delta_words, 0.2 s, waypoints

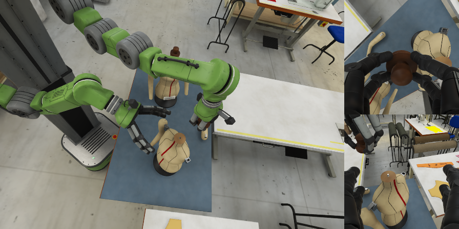R 31 538 223, 87 38 -32, -34 -2 -94, 126, tips 18 -74 147, 18 74 147, -18 74 147, -18 -74 147. L 205 548 277, 17 98 2, -72 14 -68, 26, tips 20 20 145, 18 -21 145, -18 -22 145, -18 22 145. Base. Camera 1049, 13 87 47, 99 -15 0

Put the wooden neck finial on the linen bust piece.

R left 2 down 14 near 8 ccw 5 tipleft 1t500500500i500500500m500500500r500500500 L left 7 down 2 near 11 tipleft 1 close 15t498470485i504543474m504544474r503456473 B500500500
